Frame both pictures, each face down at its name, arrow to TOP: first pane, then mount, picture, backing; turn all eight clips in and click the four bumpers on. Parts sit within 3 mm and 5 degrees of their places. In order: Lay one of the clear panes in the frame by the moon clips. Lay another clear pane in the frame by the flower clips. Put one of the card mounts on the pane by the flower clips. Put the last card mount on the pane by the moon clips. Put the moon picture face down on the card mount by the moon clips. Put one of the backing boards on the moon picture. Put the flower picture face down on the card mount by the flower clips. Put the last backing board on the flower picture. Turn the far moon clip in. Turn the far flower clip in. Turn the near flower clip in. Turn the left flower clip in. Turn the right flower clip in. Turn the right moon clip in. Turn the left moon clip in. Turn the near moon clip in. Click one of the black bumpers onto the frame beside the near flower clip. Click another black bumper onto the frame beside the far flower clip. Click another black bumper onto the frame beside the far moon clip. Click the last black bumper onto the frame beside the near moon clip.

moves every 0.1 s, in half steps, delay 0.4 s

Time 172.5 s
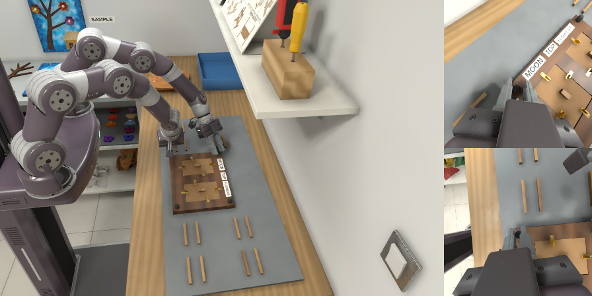C538 R453716507490591539597500525013e428610452 L503721511540581458427500431041e432625521

L472452547511444526500
L468456555513434529500
L466464555511430532500
L464472556509430534500
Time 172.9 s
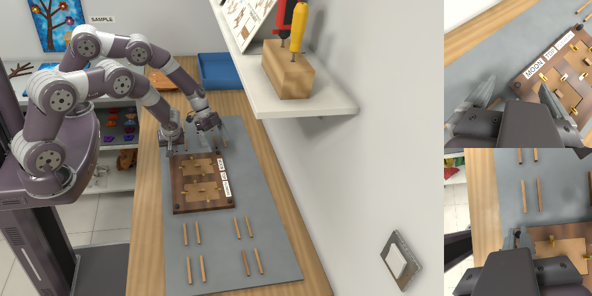C538 R453716507490591539597500525013e428610452 L501711515541585468441498420094e429613520

L464484552507436532500
L468494543505446528500
L477506529505462520500
L487514517505478512500
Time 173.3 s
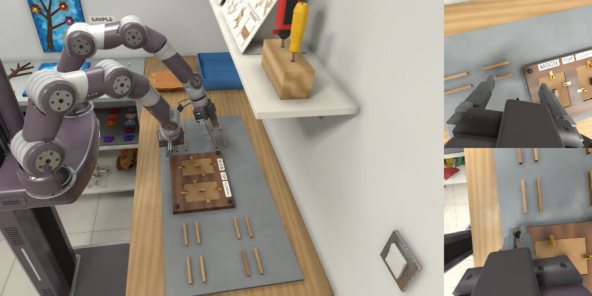C538 R453716507490591539597500525013e428610452 L495704526533594490480496402094e429602519

L492512506502490504500
L496504500500496502500
hold
hold
